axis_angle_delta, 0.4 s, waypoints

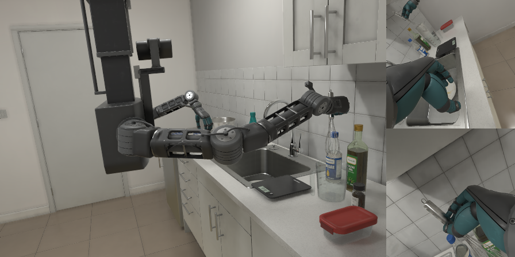R 841 -209 366, 38 83 -40, 92 -37 11, 15, tips 15 29 124, 21 59 125, 4 57 125, -12 54 122. L 413 368 207, 0 0 -100, -44 90 0, 47, tips 15 -16 125, 21 -78 126, 3 -78 126, -12 -78 122. Base. Camera 96 -1190 569, 16 96 -21, 98 -18 -9

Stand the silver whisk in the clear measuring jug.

right position: 0.1 0.1 0.1; rotation: 0.73 -0.62 -0.28 0.1; gripper: 0.0; thumb: 0.1 2.1 -0.7; index: 0.0 -1.0 -0.4; middle: 0.0 -0.6 -0.3; ring: 0.1 -0.3 -0.1
left position: 0.1 0.1 0.1; rotation: 0.57 -0.82 0.06 0.1; gripper: 4.7; thumb: 0.0 0.0 0.0; index: 0.0 0.0 0.0; middle: 0.0 -0.1 0.0; ring: 0.0 0.0 0.0
base: 0.0 0.1 0.0
